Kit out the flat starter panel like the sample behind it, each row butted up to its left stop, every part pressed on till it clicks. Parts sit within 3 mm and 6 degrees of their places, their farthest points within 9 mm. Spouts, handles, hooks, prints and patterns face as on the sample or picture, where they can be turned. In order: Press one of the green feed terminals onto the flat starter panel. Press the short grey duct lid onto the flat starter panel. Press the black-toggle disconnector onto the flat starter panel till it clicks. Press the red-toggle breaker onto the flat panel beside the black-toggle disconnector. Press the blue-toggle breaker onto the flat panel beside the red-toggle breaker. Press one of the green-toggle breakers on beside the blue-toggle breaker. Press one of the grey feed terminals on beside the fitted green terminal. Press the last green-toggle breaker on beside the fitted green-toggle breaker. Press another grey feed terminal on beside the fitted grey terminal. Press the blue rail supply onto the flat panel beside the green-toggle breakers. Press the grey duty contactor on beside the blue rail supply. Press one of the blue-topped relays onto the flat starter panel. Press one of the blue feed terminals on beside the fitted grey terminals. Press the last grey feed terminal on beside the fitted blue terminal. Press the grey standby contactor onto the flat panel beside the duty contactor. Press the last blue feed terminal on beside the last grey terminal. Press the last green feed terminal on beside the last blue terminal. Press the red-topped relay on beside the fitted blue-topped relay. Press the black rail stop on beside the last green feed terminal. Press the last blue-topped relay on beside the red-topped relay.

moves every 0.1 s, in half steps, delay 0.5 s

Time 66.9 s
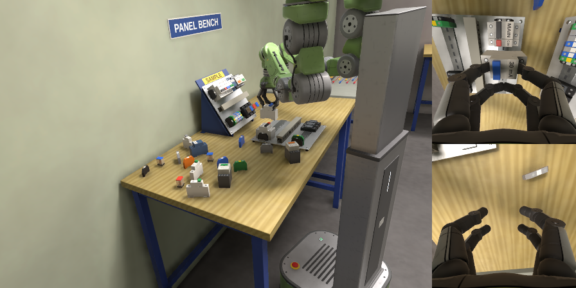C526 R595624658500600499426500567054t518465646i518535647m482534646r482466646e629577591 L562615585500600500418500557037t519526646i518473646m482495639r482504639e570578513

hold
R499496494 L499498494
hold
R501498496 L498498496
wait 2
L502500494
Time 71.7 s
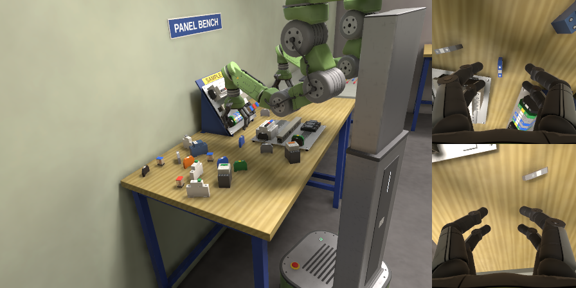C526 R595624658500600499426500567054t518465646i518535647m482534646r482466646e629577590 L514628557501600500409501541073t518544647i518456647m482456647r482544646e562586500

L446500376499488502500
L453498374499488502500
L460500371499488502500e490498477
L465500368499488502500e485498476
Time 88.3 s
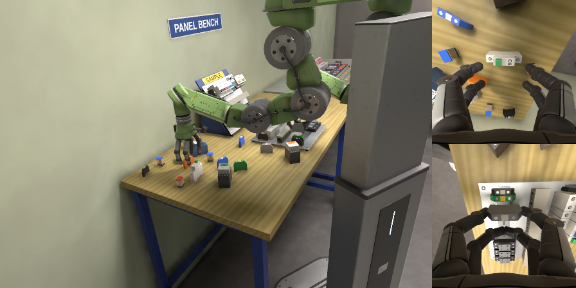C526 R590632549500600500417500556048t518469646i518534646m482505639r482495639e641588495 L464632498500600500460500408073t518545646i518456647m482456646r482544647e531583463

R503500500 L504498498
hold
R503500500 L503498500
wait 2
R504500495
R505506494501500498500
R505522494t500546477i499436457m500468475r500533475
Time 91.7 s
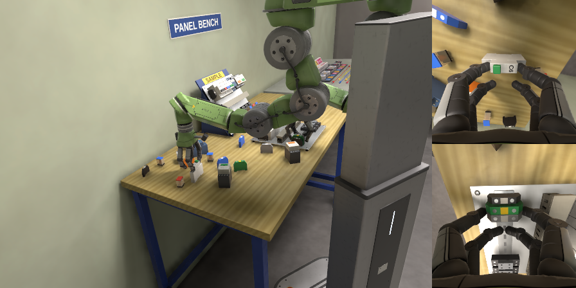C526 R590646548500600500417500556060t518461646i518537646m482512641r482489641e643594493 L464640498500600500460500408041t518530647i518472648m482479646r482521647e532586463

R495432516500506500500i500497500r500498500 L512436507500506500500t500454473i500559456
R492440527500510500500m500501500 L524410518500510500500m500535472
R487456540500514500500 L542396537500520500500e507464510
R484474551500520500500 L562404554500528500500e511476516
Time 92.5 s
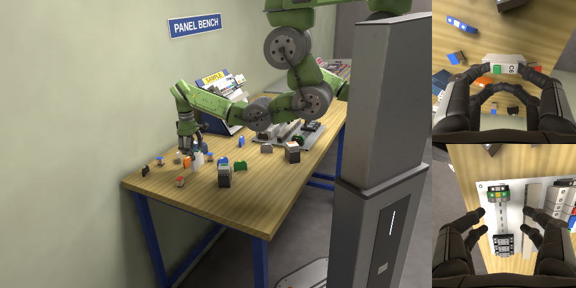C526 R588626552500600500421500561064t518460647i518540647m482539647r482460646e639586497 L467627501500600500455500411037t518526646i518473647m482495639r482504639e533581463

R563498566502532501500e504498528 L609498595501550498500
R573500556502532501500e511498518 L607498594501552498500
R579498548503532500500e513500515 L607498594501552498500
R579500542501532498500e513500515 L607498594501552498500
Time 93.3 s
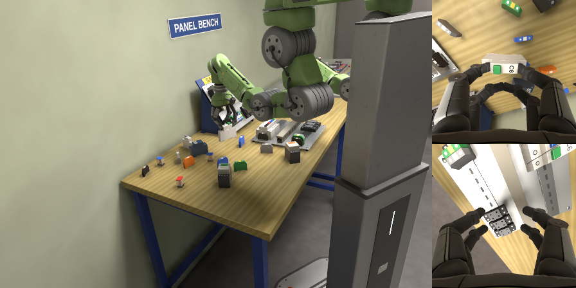C526 R601624579499600500451500587064t518460647i518540647m482539647r482460646e632583512 L505615535499600500411499455037t518526646i518473647m482495639r482504639e541577471

R533498515500512500500 L606498596501552498500e527476576
R523498510501508498500 L607498594501552498500
R512498504501504498500 L605498593503550500500
R504498501 L602496590504550498500
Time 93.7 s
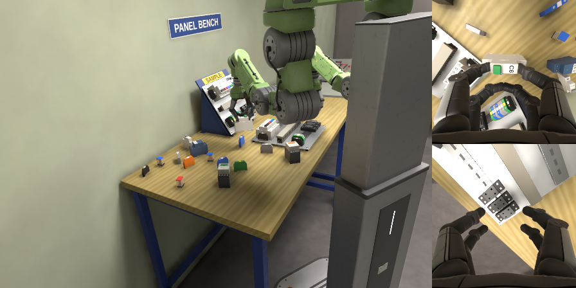C526 R615624587500600500470500595064t518460647i518540647m482539647r482460646e635583516 L526615555499600500401499488037t518526646i518473647m482495639r482504639e544577482

R501498498500502500500 L591496582504544498500
L578496569503538500500
L558496549503528500500
L539498532503518500500
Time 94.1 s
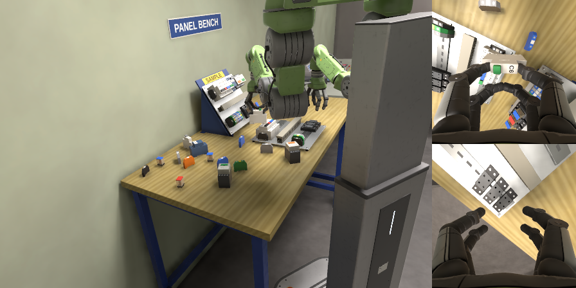C526 R622624591500600500478500598064t518460647i518540647m482539647r482460646e636583518 L548615574499600499403500525037t518526646i518473647m482495639r482504639e550572498

L518500513503510500500
L506504502501504498500
hold
L498500499
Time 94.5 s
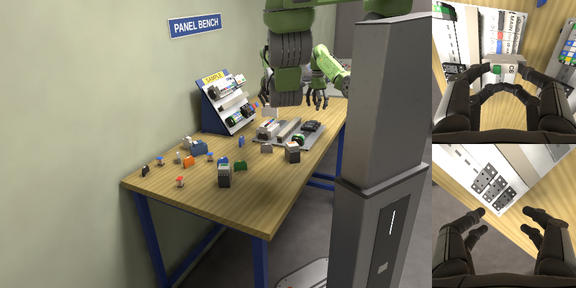C526 R622624591500600500479500598064t518460647i518540647m482539647r482460646e637583518 L565615590499600499414500552037t518526646i518473647m482495639r482504639e557567513

hold
hold
hold
hold
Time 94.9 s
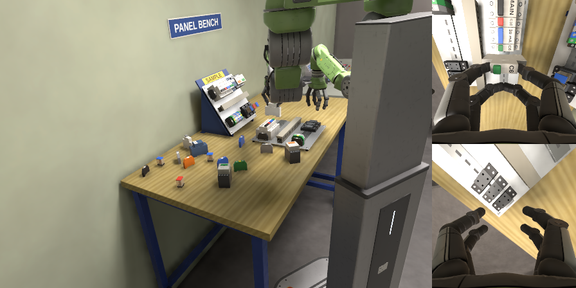C526 R622624591500600500479500598064t518460647i518540647m482539647r482460646e637583518 L569615593500600500418500557037t518526646i518473647m482495639r482504639e560565517

hold
hold
hold
R496498495 L496498495
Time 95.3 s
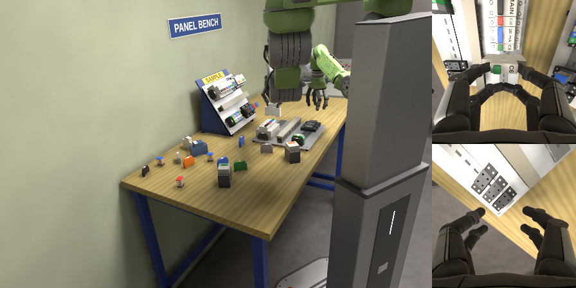C526 R622624591500600500479500598064t518460647i518540647m482539647r482460646e637583518 L569616594500600500418500557037t518526646i518473647m482495639r482504639e560565518

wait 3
L498522496
L498546496
L496560495
L498556496
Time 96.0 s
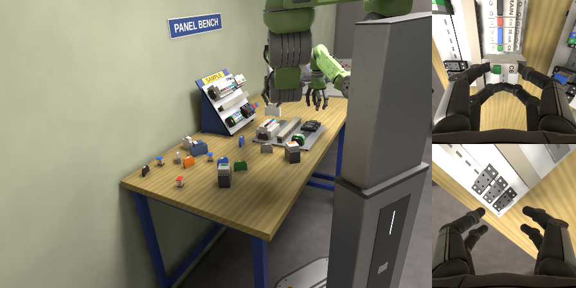C526 R622624591500600500479500598064t518460647i518540647m482539647r482460646e637583518 L569616593500600500418500557037t518526646i518473647m482495639r482504639e560565517

L498556496
L500552497
L499540494
L498524493
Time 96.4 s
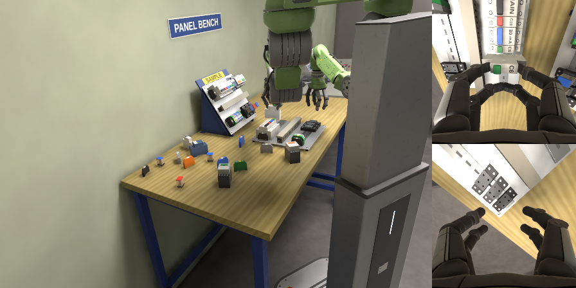C526 R622624591500600500479500598064t518460647i518540647m482539647r482460646e637583518 L568620593500600500418500557037t518526646i518473647m482495639r482504639e560568517

L496520492
L496522495
L498526493
L498534493500500500500t500455475i500559456r500466473e498504499
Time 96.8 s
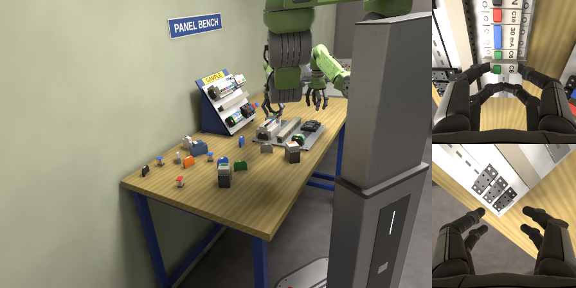C526 R622624591500600500479500598064t518460647i518540647m482539647r482460646e637583518 L568632593500600500418500557037t518526646i518473647m482495639r482504639e560573516

L496536492t500455474i500560457
hold
hold
hold
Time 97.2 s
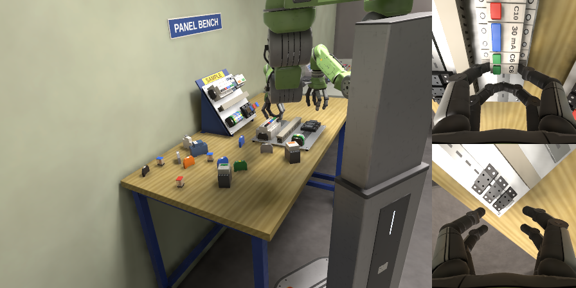C526 R622624591500600500479500598064t518460647i518540647m482539647r482460646e637583518 L568636593500600500418500557037t518526645i518473646m482495639r482504639e559575516

Rt500497500i500502500m500503500r500497500 L499514492t500465483i500550474m500528480r500473481
Rt500492500i500508500m500509500r500491500 L499500492t500487497i500520496m500511495r500490495
Rt500490500i500510500m500510500r500490500 L499498492t500501500i500500501m500500501r500500501
Rt500493500 L499498492t500501500m500499500r500501500
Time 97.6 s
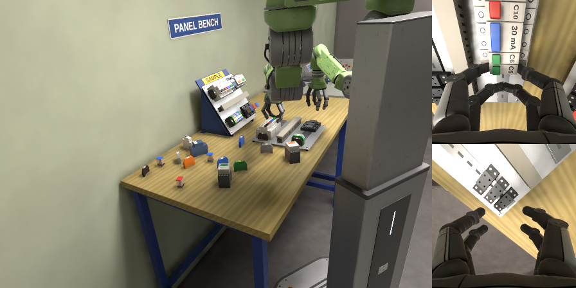C526 R622624590500600500479500598064t518460647i518540647m482539647r482460646e636583518 L568637593500600501417499556037t518525645i518472645m482495639r482504639e559573517

Lt500501499i500500499m500499499r500501499
Ri500501500 L499496492t500501499i500499499m500499499r500501499
L498484493t500505500i500495500m500492501r500508502
L495468494500498500500t500513501i500488501m500477505r500524505
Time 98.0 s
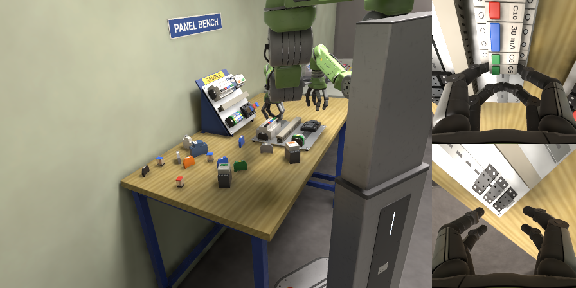C526 R622624591500600500479500598069t518457647i518543647m482543647r482457646e636583518 L568637593499600500418500557038t518525645i518471646m482495640r482505639e559573517

R495498496500498500500 L483452492500494500500t500519502i500484501m500469506r500531506
R490498493500496500500 L467448485500490500500t500513501i500488500m500473504r500527504
R475498483500490500500 L439462474500484500500t500504500i500495500r500517502
R458498473500484500500 L413484462500476500500t500498500i500501500m500492500
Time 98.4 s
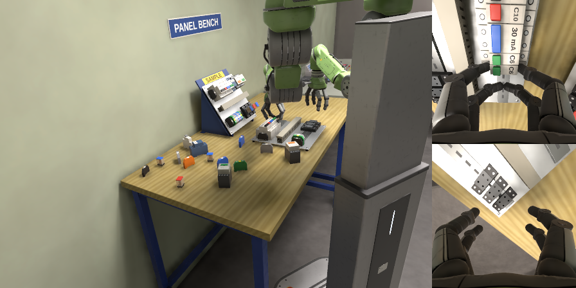C526 R622624591500600500479500598084t518450647i518550647m482549647r482450646e637583518 L568636593500600500418500557044t518529645i518469646m482492640r482507640e559574515

R433498459502472501500 L388498452500470500500r500504500
R413498449502464501500 L374500447500466500500
R398500440500458500500 L367500444498464499500
R391500435500454500500 L367500444498462499500m500499500
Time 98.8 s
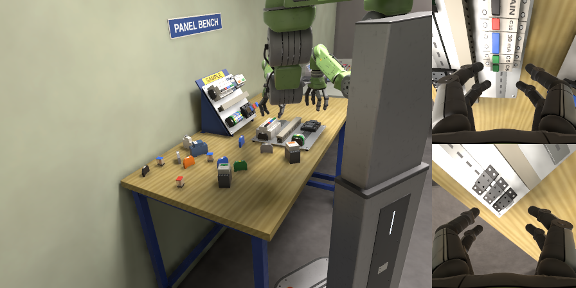C526 R621624591500600500478500598084t518450647i518550647m482550647r482450646e636582518 L565628592500600500416500554075t518546647i518455647m482464646r482535646e558572514

R390498426500452500500 L367500447500462500500
R393500419500452500500e482494481 L368500445499462502500e471506483
R397502414499452502500 L368498445499464502500e449508478
R399506415499452502500 L368498445499464502500
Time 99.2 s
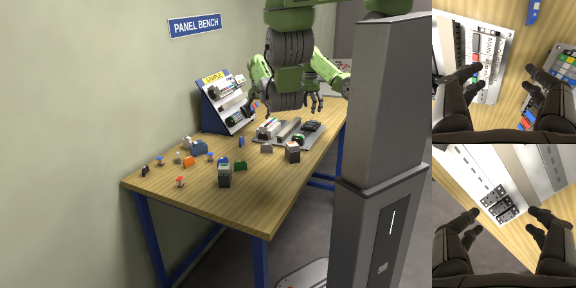C526 R609624584500600500461499592084t518450647i518550647m482550647r482450646e634583514 L544627583500600501407500536073t518545646i518455647m482457646r482544646e549575506

R397516417499452502500 L367500444499462502500
R397528417499452502500 L368500445499462502500
R404544422499454502500 L376508448500464500500
R414550432499460502500e464516495 L387514454502468501500
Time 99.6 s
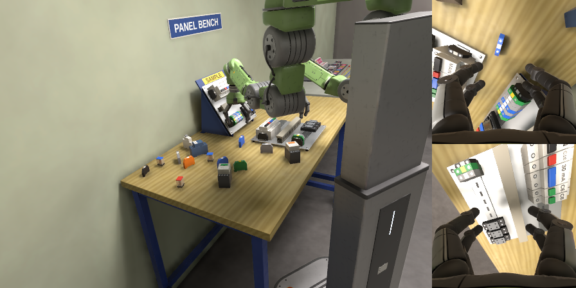C526 R586624569501600501433500574084t518450647i518550647m482550647r482450646e630583509 L516627573501600501400501510073t518544646i518456647m482456646r482544646e538577499

R433548446499470502500 L409524461500474503500
R452540461499478502500 L433528469500482503500
R474526478500486503500 L463522482500488503500
R490514490500492503500 L483514492
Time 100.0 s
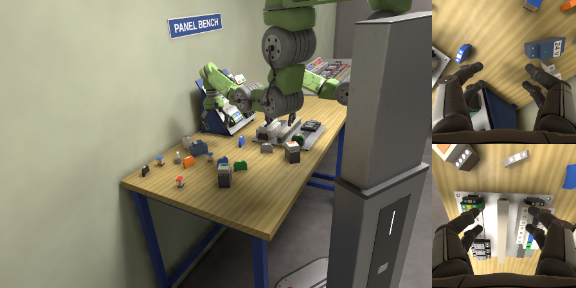C526 R565627552501600501412500547084t518450647i518550647m482550647r482450646e624585507 L489627562501600500401501483073t518544647i518456647m482456646r482544646e527576496

hold
R504500498499500502500
L506498499500500500500
hold
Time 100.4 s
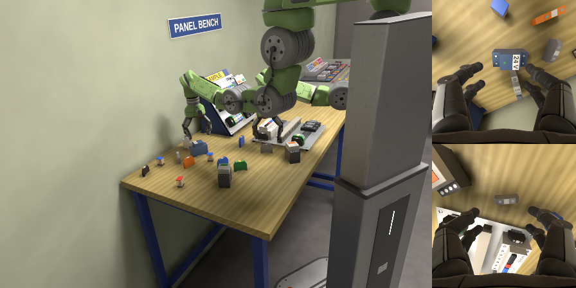C526 R550637541501600500403501526084t518450647i518550647m482550647r482450646e618587507 L468632554501600500406501465073t518544647i518456647m482456646r482544646e517577494

L501498498
hold
hold
hold
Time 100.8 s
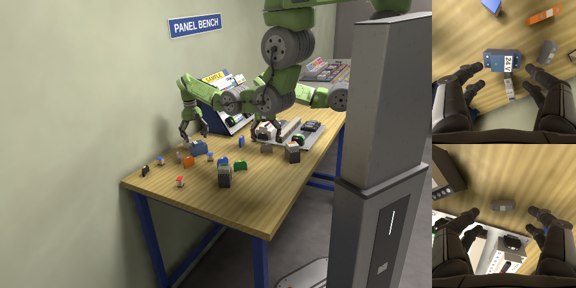C526 R548639540500600501403500522084t518450647i518550647m482550647r482450646e617588506 L466634553500600501407500462073t518544647i518456647m482456646r482544646e516577494

R504500501 L507498500
R506500502 L509498502
hold
hold
hold
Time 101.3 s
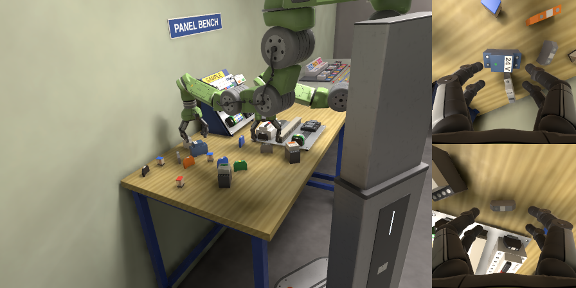C526 R548639540500600500403500523084t518450647i518550647m482550647r482450646e617588506 L466634553500600500407501462073t518544647i518456647m482456646r482544646e516577494

R504532498t500504500i500497500m500497500r500504500
R506562499t500510500i500491500m500491500r500509500
R506558499t500512500i500488500m500488500r500512500
R502530501i500488500m500488500r500512500
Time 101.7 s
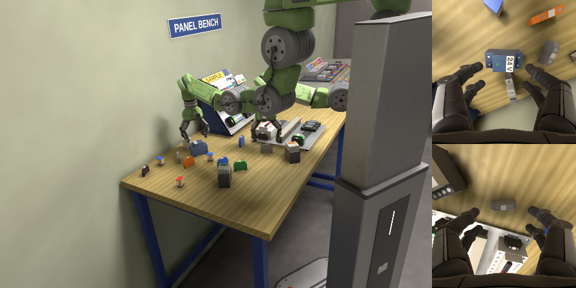C526 R549639540500600500403500523084t518450647i518550647m482550647r482450646e617589506 L466634553500600500407500462073t518544647i518456647m482456646r482544646e517577494

R502510501t500506500i500488500m500488500r500512500
Rt500509500i500488500m500488500r500512500
Rt500512500i500488500m500488500r500512500
Rt500508498i500488497m500489497r500510498
